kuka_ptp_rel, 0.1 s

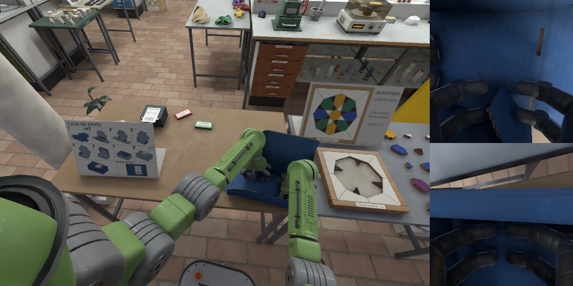R joints 0 -8 35 71 30 -103 -146, 524 -209 3, 21 -4 -98, -98 4 -21, 11, tips 18 -13 131, 18 14 131, -18 12 130, -18 -13 130. L joints -25 20 39 26 43 -98 -39, 549 -79 26, -3 -24 -97, 3 97 -24, 28, tips 18 21 130, 18 -22 130, -18 -23 131, -18 24 131. Torso joints 758. Base. Camera 104 17 798, 60 14 -79, 22 -97 0

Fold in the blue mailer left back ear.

R: GRIP(12.4)
R: SET_middle({middle_x 0.0, middle_y 1.1, middle_z 1.1})
L: PTP_REL {A1 -0.94, A2 0.50, A3 -0.54, A4 -0.06, A5 -1.11, A6 1.16, A7 0.91}
L: GRIP(28.3)
